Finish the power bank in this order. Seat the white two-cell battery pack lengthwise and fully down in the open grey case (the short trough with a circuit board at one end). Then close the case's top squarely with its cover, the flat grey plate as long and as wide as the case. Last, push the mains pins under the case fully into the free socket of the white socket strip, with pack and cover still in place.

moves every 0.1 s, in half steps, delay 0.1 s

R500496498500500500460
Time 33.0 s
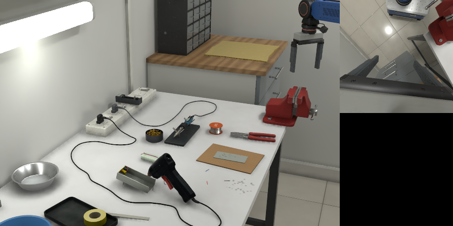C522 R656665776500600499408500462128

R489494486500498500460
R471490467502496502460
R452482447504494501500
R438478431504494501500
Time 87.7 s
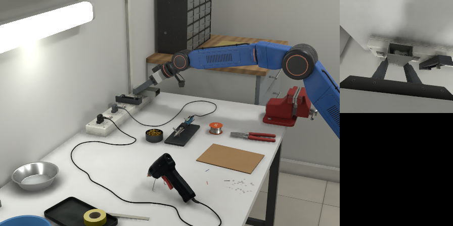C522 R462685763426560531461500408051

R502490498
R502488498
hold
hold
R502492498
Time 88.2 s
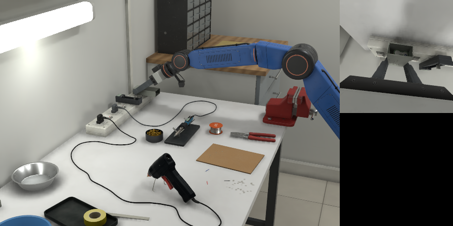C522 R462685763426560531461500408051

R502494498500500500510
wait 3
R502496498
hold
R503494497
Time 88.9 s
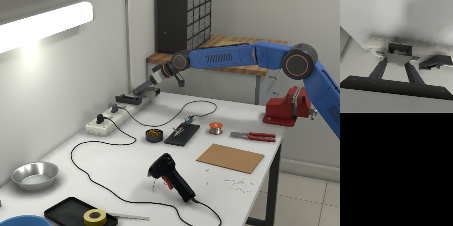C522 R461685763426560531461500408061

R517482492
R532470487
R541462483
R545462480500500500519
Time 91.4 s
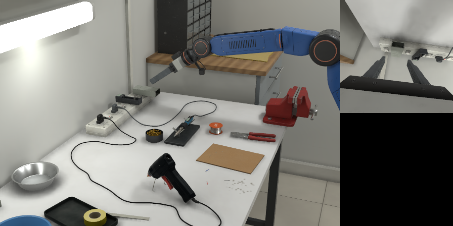C522 R483668753426560531461500408080

hold
hold
hold
hold
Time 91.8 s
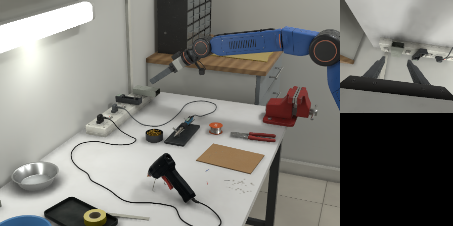C522 R483668753426560531461500408080

done
